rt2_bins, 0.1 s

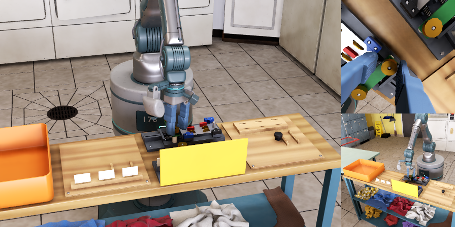R 503 31 869, 5 -5 -100, 62 -78 7, 38. Base. Camera 1927 -116 1725, -87 9 -48, 10 99 0

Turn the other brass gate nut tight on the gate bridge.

0 130 130 128 127 128 170 147 128 128 128
